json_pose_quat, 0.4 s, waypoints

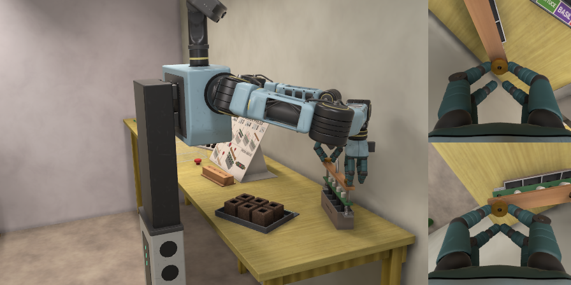R 465 -263 180, 0 0 -100, 49 87 0, 21, tips 18 -19 131, 19 19 131, -19 7 127, -19 -6 127. L 543 -12 179, 0 0 -100, -77 64 0, 21, tips 19 18 131, 19 -19 132, -19 -12 129, -19 12 129. Base. Camera -352 -1272 622, 32 92 -24, 94 -34 -4
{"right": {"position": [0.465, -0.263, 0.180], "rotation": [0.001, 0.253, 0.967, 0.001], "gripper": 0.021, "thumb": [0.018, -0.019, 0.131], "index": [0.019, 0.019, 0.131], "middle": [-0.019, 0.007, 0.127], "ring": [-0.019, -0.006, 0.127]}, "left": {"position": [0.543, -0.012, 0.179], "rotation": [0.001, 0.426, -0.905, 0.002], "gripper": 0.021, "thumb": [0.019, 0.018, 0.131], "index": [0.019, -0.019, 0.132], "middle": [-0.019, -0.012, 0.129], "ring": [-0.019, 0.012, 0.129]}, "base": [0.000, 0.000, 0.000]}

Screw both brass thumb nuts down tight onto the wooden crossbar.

{"right": {"rotation": [0.001, 0.248, 0.969, 0.000], "gripper": 0.008, "thumb": [0.018, -0.020, 0.131], "index": [0.019, 0.020, 0.131], "middle": [-0.019, 0.008, 0.127]}, "left": {"position": [0.542, -0.012, 0.179], "rotation": [-0.002, 0.433, -0.902, 0.002], "thumb": [0.019, 0.019, 0.131], "index": [0.019, -0.020, 0.131], "ring": [-0.019, 0.013, 0.129]}, "base": [0.000, 0.000, -0.001]}
